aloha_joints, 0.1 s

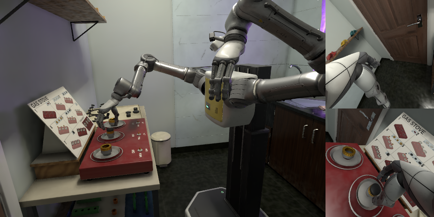R joints 104 49 -104 105 66 -45 73, 710 -51 147, 0 0 -100, 93 36 0, 54, tips 13 15 134, 26 86 136, 7 86 135, -11 43 71. L joints 110 120 -62 117 -88 111 -120, 343 481 406, 0 0 -100, -71 -70 0, 104, tips 9 10 133, 25 -112 135, 6 -113 135, -11 -113 131. Torso joints 657. Base. Camera 643 1016 535, -21 -94 -28, -97 23 -4
[1.920, 2.096, -1.088, 2.044, -1.543, 1.939, -2.100, 1.00, 0.009, 0.010, 0.133, 0.025, -0.112, 0.135, 0.006, -0.113, 0.135, -0.011, -0.113, 0.131, 1.810, 0.853, -1.819, 1.841, 1.145, -0.791, 1.269, 0.52, 0.013, 0.015, 0.134, 0.026, 0.086, 0.136, 0.007, 0.086, 0.135, -0.011, 0.043, 0.071, 0.657, 0.000, 0.000, 0.000]

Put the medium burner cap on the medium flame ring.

[1.921, 2.094, -1.086, 2.045, -1.542, 1.942, -2.097, 1.00, 0.009, 0.010, 0.133, 0.025, -0.112, 0.135, 0.006, -0.113, 0.135, -0.011, -0.113, 0.131, 1.838, 0.937, -1.812, 1.893, 1.187, -0.812, 1.239, 0.52, 0.013, 0.015, 0.134, 0.026, 0.086, 0.136, 0.007, 0.086, 0.135, -0.011, 0.043, 0.071, 0.656, 0.000, 0.000, 0.000]
